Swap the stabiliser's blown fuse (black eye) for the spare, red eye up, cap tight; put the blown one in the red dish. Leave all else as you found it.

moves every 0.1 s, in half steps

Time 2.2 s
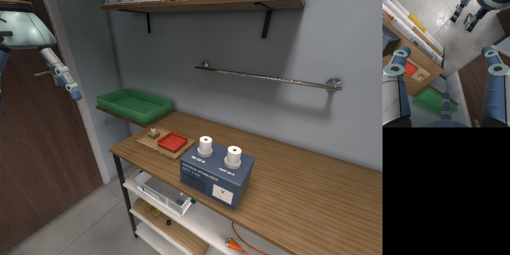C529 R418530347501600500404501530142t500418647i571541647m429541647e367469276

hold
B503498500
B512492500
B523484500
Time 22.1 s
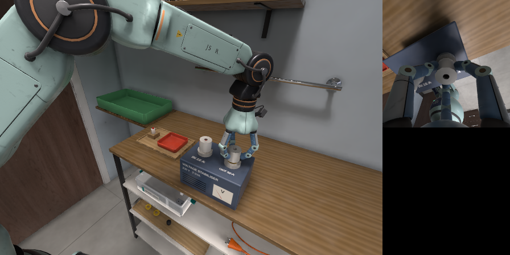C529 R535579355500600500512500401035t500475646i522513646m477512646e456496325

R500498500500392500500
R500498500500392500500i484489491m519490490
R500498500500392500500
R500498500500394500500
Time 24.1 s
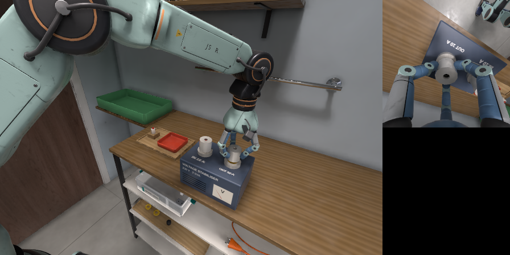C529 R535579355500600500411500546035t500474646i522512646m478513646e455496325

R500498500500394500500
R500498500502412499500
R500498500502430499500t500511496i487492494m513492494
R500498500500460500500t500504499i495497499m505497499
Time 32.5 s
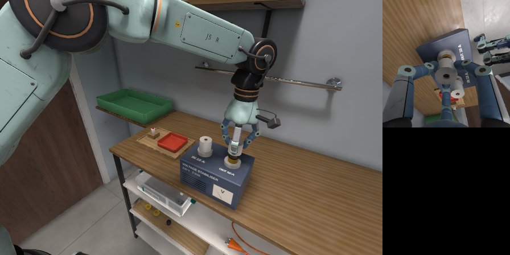C529 R535571355500600500401500487035t500475646i523512646m478513645e455495325

R554470468502514496500i482490491m517489492
R567512463502516496500
R566552461502518496500
R561574465501516494500
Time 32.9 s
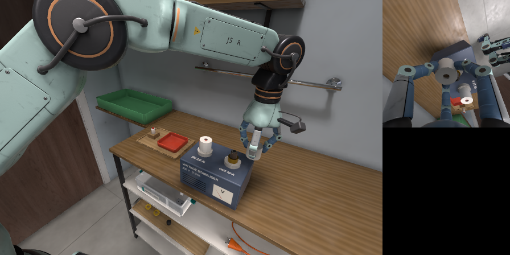C529 R548573347503600501400503500035t500475646i522513646m478512646e464502322

R557584466501516494500
R552588469502514496500
R549590472502514496500
R547588473502512496500
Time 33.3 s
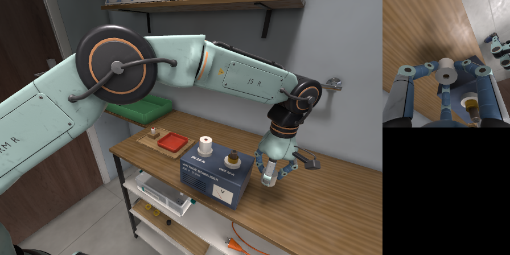C529 R560591340506600502401505511035t500475646i522513646m478512646e474513320

R543586474503512495500
R532578480502510496500
R520560490
R509548495500502497500
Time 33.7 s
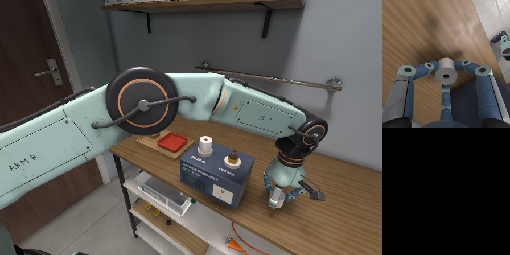C529 R568608336507600502402507517035t500475646i522513646m478512646e480524318

R502536499t500511496i487492494m514492494
R500520500t500504499i495497499m505497499
R500508500500498500500t500499500i501500500m499500500
Rt500497500i503502500m497502500
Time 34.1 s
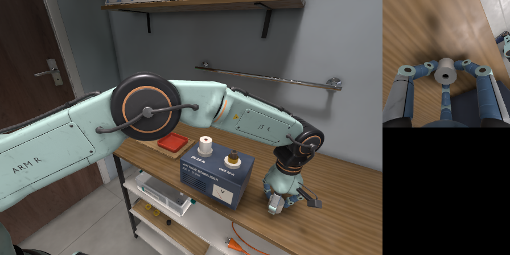C529 R568613336508600503402508517037t500473646i522513646m476512646e481526318

Rt500496500i504503500m496503500
Rt500493500i508505500m493505500
Ri506503501m495504500
hold
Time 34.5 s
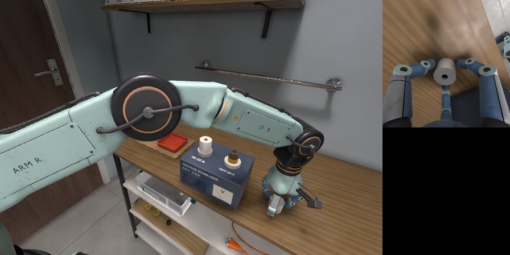C529 R568613336508600503402508517052t500466646i529517646m470516646e481526318

R500492500
R500472500
R498450501t500504500i496498500m504498500
R494434505t500509500
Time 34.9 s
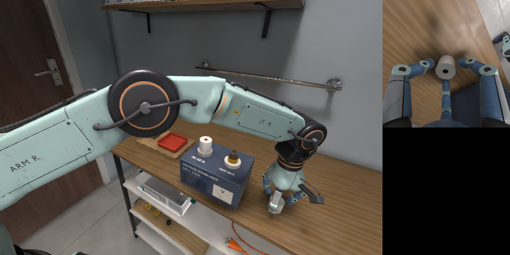C529 R568608336508600503402508517053t500466646i530517647m470517646e480523318

R485424510498498501500t500504500i496498500
R471416518498494501500t500504500i496498500m503498500
R458414525498494504500t500503500i496498500m503498500
R451412528498494504500m503498500
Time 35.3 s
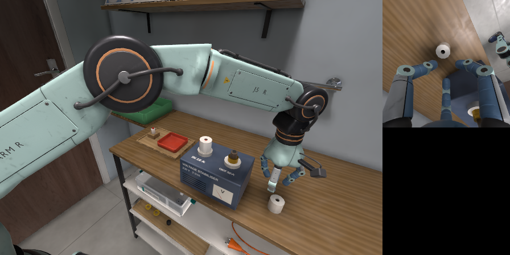C529 R562590339508600502401507514041t500473646i525514647m475515646e474513319

R448414531498492504500i497498499
R443422534499492506500i499499500m500500501
R434438539498492507500t500503499i496497499m504498499
R426460542498490507500t500500501i500500501m501500500
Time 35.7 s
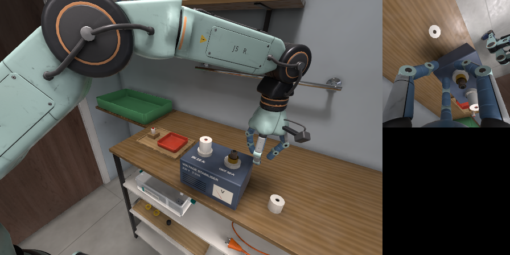C529 R549573347505600501400504508036t500475646i522513646m477513646e463501322

R425480543498490507500m501500500
R440494534498492507500t500498501
R460498524499494506500
R481500512
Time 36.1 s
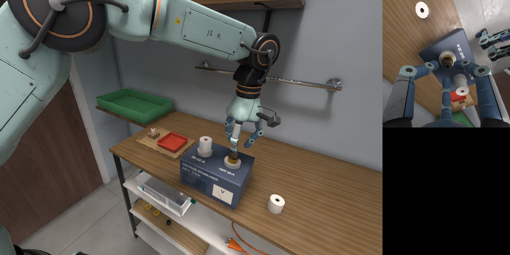C529 R535570355501600500400501502036t500474647i522513647m477513646e455495324

hold
hold
hold
hold
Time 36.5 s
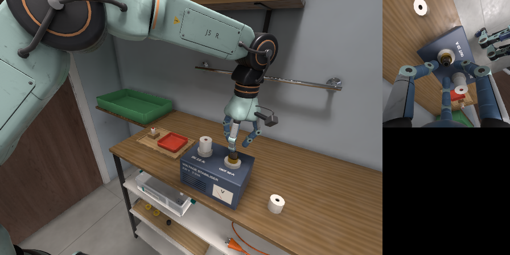C529 R535570355500600500400500502036t500474647i522513647m477513646e454495325

R500518500
R500538500t500506499i495497499m504498500
R500544500
R500536500t500506500i495497500m504497500
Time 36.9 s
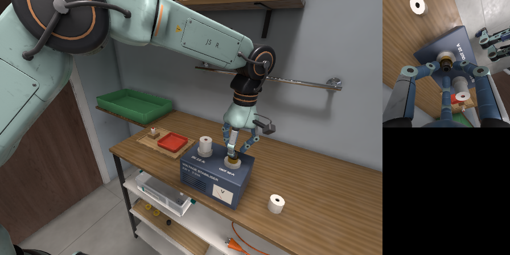C529 R535577355500600500400500502029t500478646i519511646m480512646e455496325

R500520500500498500500t500504500i496498500m504497500
R500506500t500504500i496498500m504497500
Rt500505500i495497500m504498500
R500500500t500505500m504498500
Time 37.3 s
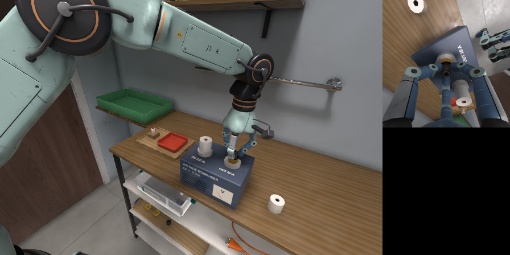C529 R535579355500600500400500501019t500483647i515509647m484509647e456496325

R500500500500502500500t500501500i499499500m501500500
Rt500504498i494497497m506496497
Rt500508496i489494494m511493494
Rt500511494i486492491m514492492
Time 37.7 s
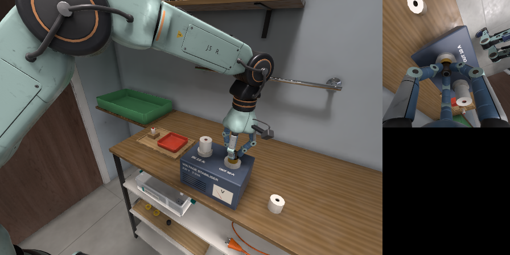C529 R535579355500600500400500502016t500484647i514508647m485508646e456496325

R500496500
R500476500t500506497i491495495m509495495
R498452501
R490436510502498499500
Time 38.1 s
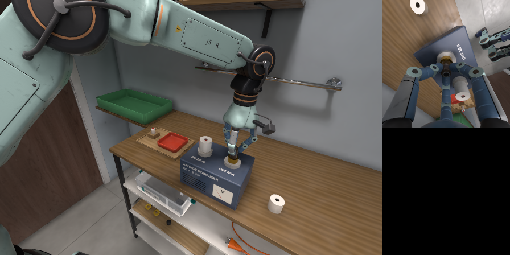C529 R535574355500600500400500502016t500484646i513508646m485508646e455495325

R480434523503496498500
R457450546506492495500
R436468568508488494500
R428484577509486493500
